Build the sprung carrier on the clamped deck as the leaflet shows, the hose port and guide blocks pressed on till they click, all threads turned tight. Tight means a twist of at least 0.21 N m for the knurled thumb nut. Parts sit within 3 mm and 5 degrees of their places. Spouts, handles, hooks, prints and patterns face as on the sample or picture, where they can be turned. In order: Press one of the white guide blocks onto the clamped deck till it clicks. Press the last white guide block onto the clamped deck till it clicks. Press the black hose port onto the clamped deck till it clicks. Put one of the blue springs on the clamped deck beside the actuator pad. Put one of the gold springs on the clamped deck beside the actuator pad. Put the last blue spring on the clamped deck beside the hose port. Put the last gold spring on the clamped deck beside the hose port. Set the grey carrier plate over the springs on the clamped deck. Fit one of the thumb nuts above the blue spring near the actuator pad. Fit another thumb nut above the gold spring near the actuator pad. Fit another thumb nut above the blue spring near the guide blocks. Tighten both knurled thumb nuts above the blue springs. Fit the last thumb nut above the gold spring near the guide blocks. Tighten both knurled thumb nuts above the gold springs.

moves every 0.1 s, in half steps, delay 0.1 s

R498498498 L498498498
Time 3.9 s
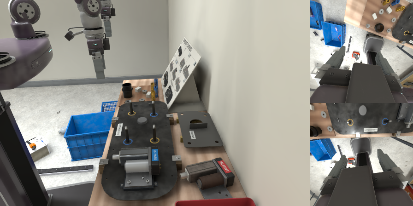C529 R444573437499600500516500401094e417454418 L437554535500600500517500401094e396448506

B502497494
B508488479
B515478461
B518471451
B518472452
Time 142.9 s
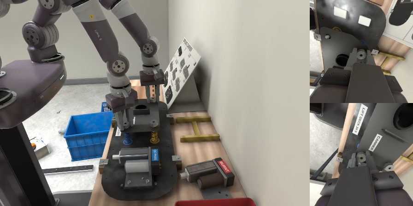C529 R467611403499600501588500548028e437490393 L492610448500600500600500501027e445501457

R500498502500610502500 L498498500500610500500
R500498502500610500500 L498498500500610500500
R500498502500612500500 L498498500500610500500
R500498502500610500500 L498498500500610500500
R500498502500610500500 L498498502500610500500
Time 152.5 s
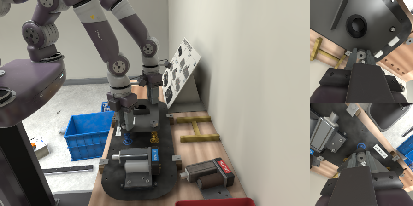C529 R467611403499600501425499567028e438491393 L492610448500600500463500593028e445501457

R498498500500530502500 L498500500500530498500
L498500500500506500500
hold
R498498500500500500513 L498500500500498500513
hold
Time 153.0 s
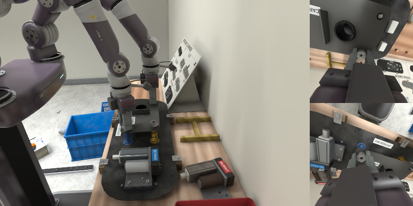C529 R467611403499600501451499587028e438491393 L492610448500600500496500600028e445501457

hold
hold
R498500500500496500500 L498496502500498500500
R498500500500462500500 L498496502500464500500
R498498500500420500500 L498498500500418500500
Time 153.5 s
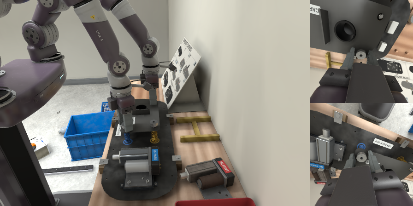C529 R467611403499600501450499586041e438491393 L492610449500600500494500600041e445501457

R498498500500396500500 L498498500500394500500
R498498502502390500500 L498498500500390500500
R498498502502390500500 L498498500500392500500
R498498500500390498500 L498498500500390500500
R498498500500390498500 L498498500500390500500
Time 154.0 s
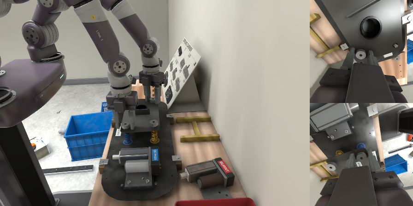C529 R467611403499600501401498514041e438491393 L492610449500600500418500557041e445501457

R498498500502390500500 L498498500502390500500
R498498500502390500500 L498500500502390500500
R500500500500390500500 L498500500500390500500
R498500500500390500500 L498498500500390500500
R498498500500390500500 L498498502500390500500
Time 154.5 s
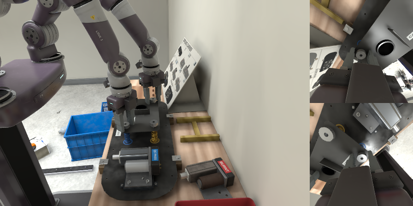C529 R467611403499600501446500416041e437491393 L492610448500600501414500449041e445501457

R498498500500390498500 L498498500500392500500
R498498500500390498500 L498498500500392500500
R498498500500390500500 L498498500500390500500
R498498500500390500500 L498498500500390500500
R498498500502392500500 L498498500500390500500
